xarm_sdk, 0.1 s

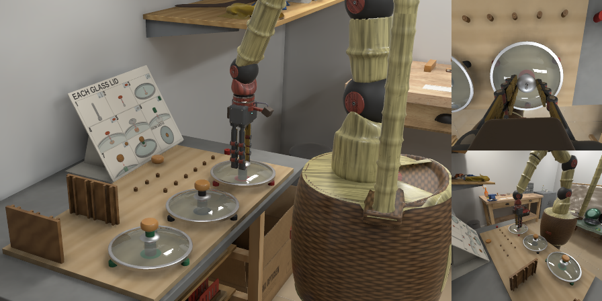R 410 -239 78, 0 1 -100, -17 -99 -1, 45. Base. Camera -52 1391 772, 28 -89 -37, -95 -30 1
arm.set_servo_cartesian([409.8, -239.3, 77.5, -179.6, 0.3, -9.8])
arm.set_gripper_position(287)
base.move(0.0, 0.0, 0.0)

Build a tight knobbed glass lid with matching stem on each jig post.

arm.set_servo_cartesian([408.8, -239.2, 76.2, -179.5, 0.3, -9.7])
arm.set_gripper_position(359)
base.move(0.0, -0.1, 0.0)
